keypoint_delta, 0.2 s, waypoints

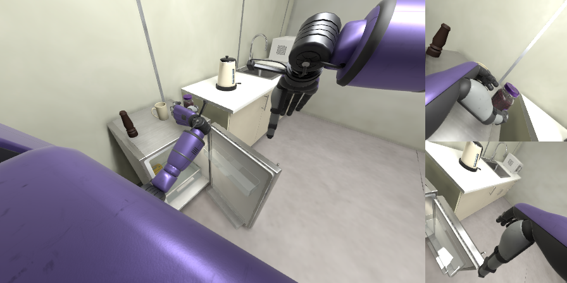R 274 348 530, 0 100 0, 47 0 88, 168, tips 26 -18 216, 37 182 218, 7 183 219, -22 184 213, -49 181 180. L -196 510 984, 5 24 97, 99 12 -8, 100, tips 27 -19 217, 37 -145 219, 7 -146 219, -21 -146 213, -48 -146 191. Camera 1509, 0 66 75, 100 1 0

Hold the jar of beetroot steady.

R499500500 L501503527487500500515503499t500494500i500509500m500508500r500508500l500506500
